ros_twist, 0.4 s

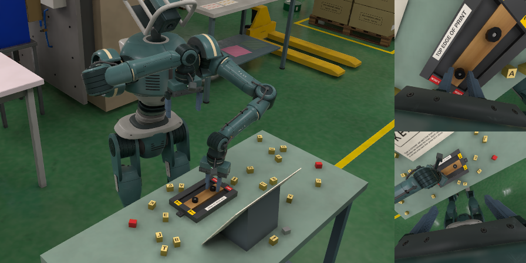R 349 -51 369, 0 0 -100, 0 -100 0, 110. L 418 56 38, -1 -1 -100, -77 -63 1, 32. Base. Camera 1587 -788 1163, -72 46 -52, 51 86 6

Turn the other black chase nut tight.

right_twist: {linear: {x: 0.000, y: 0.000, z: 0.000}, angular: {x: 0.00, y: 0.00, z: 0.00}}
right_gripper: {position: 0.110}
left_twist: {linear: {x: 0.000, y: -0.001, z: 0.000}, angular: {x: 0.02, y: 0.01, z: 2.10}}
left_gripper: {position: 0.032}
cmd_vel: {linear: {x: 0.000, y: 0.000}, angular: {z: 0.000}}
